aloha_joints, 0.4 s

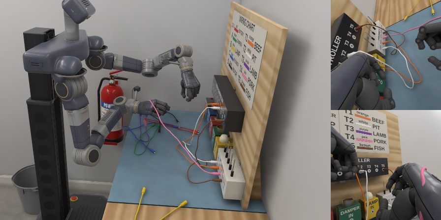R joints 25 16 -83 112 102 85 -73, 485 -75 192, 93 3 -37, 29 -67 68, 12, tips 17 28 106, 18 66 108, 6 44 75, -10 40 67, -21 39 60. L joints 13 82 -54 67 78 -86 -19, 564 -5 229, -1 3 -100, -39 92 4, 9, tips 17 -29 106, 18 -64 108, 6 -43 74, -10 -40 66, -22 -39 59. Torso joints 559. Base. Camera 464 -1363 786, 0 91 -41, 100 3 7
[0.231, 1.436, -0.936, 1.175, 1.369, -1.508, -0.332, 0.10, 0.017, -0.029, 0.106, 0.018, -0.064, 0.108, 0.006, -0.043, 0.074, -0.010, -0.040, 0.066, -0.022, -0.039, 0.059, 0.433, 0.283, -1.452, 1.949, 1.785, 1.489, -1.270, 0.12, 0.017, 0.028, 0.106, 0.018, 0.066, 0.108, 0.006, 0.044, 0.075, -0.010, 0.040, 0.067, -0.021, 0.039, 0.060, 0.559, 0.000, 0.000, 0.000]

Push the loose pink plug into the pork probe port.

[0.232, 1.436, -0.936, 1.175, 1.369, -1.508, -0.332, 0.10, 0.017, -0.029, 0.106, 0.018, -0.064, 0.108, 0.006, -0.043, 0.074, -0.010, -0.040, 0.066, -0.022, -0.040, 0.059, 0.431, 0.284, -1.451, 1.949, 1.785, 1.491, -1.271, 0.12, 0.017, 0.028, 0.106, 0.018, 0.066, 0.108, 0.006, 0.044, 0.075, -0.010, 0.040, 0.066, -0.021, 0.039, 0.060, 0.559, 0.000, 0.000, 0.000]
